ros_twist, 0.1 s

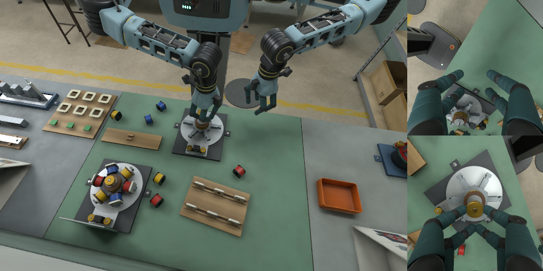R 427 78 108, -2 1 -100, -86 50 2, 24, tips 19 -20 130, 19 20 131, -19 6 128, -19 -6 128. L 353 246 116, 0 0 -100, 82 58 0, 38, tips 19 27 131, 19 -27 131, -19 -27 131, -19 27 131. Base. Camera 839 146 647, -52 -10 -85, -19 98 0

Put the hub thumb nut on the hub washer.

right_twist: {linear: {x: 0.000, y: 0.000, z: 0.000}, angular: {x: 0.00, y: 0.00, z: 0.08}}
right_gripper: {position: 0.009}
right_thumb: {thumb_x: 0.000, thumb_y: 0.000, thumb_z: 0.000}
right_index: {index_x: 0.000, index_y: 0.000, index_z: 0.000}
right_middle: {middle_x: 0.000, middle_y: 0.000, middle_z: 0.000}
right_ring: {ring_x: 0.000, ring_y: 0.000, ring_z: 0.000}
left_twist: {linear: {x: 0.000, y: 0.000, z: 0.000}, angular: {x: 0.00, y: 0.00, z: 0.00}}
left_gripper: {position: 0.039}
left_thumb: {thumb_x: 0.000, thumb_y: 0.000, thumb_z: 0.000}
left_index: {index_x: 0.000, index_y: 0.000, index_z: 0.000}
left_middle: {middle_x: 0.000, middle_y: 0.000, middle_z: 0.000}
left_ring: {ring_x: 0.000, ring_y: 0.000, ring_z: 0.000}
cmd_vel: {linear: {x: 0.000, y: 0.000}, angular: {z: 0.00}}
